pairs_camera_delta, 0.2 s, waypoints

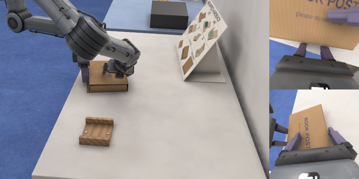R -80 -78 1446, -22 15 97, 97 10 20, 94. L -216 -58 1463, 1 85 52, 13 51 -85, 47. Base. Camera 1577, 4 -86 -51

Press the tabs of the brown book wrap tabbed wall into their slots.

R: position x=-8 y=+4 z=+0 rotation rx=-0.6 ry=-0.3 rz=-0.2 grip=-1 | L: position x=+5 y=-4 z=-2 rotation rx=+0.0 ry=+0.1 rz=-0.3 | base forward=+0 left=+0 turn_left=+0.0
